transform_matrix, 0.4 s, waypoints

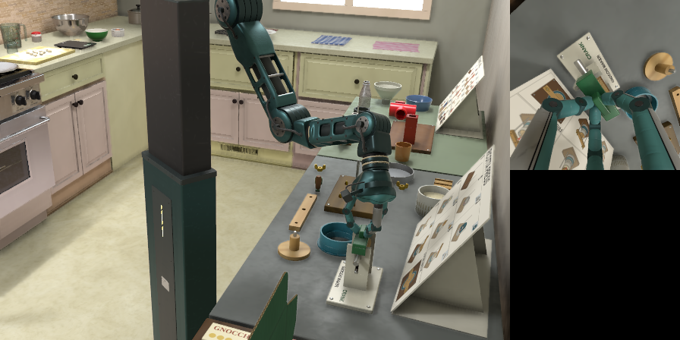R 90 -514 1011, 0 7 -100, 46 89 6, 10, tips 0 -11 148, 17 10 150, -9 5 147. Base. Camera -804 -1286 1658, 54 74 -40, 81 -59 2
matrix: -0.887 0.461 -0.004 0.090 0.459 0.885 0.071 -0.514 0.036 0.061 -0.997 1.011; gripper: 0.010; thumb: 0.000 -0.011 0.148; index: 0.017 0.010 0.150; middle: -0.009 0.005 0.147
base: 0.000 0.000 0.000

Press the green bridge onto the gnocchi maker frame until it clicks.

matrix: -0.888 0.460 -0.004 0.090 0.458 0.885 0.081 -0.514 0.041 0.070 -0.997 1.014; gripper: 0.000; thumb: 0.000 0.004 0.139; index: -0.013 -0.007 0.131; middle: 0.012 -0.006 0.132
